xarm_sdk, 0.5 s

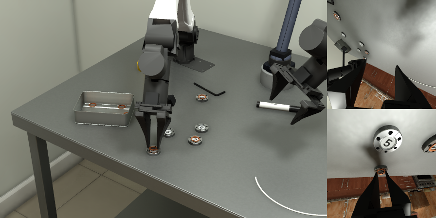R 486 -49 21, 51 31 -80, -52 86 0, 20. L 262 163 98, 45 -46 -77, 21 89 -40, 75. Camera 1264 657 771, -64 -56 -53, -65 76 0
right.set_servo_cartesian([485.7, -48.6, 21.4, -180.0, 36.9, -148.8])
right.set_gripper_position(229)
left.set_servo_cartesian([262.1, 162.6, 98.3, -152.3, 29.6, -178.7])
left.set_gripper_position(850)

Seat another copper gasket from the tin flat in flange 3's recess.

right.set_servo_cartesian([483.4, -50.0, 21.1, -179.9, 37.1, -148.7])
right.set_gripper_position(399)
left.set_servo_cartesian([261.9, 162.5, 98.2, -152.3, 29.6, -178.8])
